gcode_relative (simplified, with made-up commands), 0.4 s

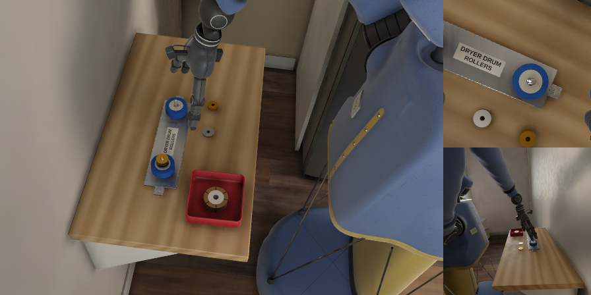R 575 -51 110, 24 4 -97, 35 -94 5, 152, tips 0 -93 177, 15 90 178, -15 90 178. Base. Camera 436 722 968, 3 -59 -81, -99 -13 6

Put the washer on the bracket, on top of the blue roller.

G91 G1 X-7.4 Y3.3 Z-2.1 A-0.8 B1.8 C2.8 S134.6
M100 (thumb) 0.0 14.6 -0.1
M100 (index) 0.0 -13.0 -0.1
M100 (middle) 0.0 -13.0 -0.1
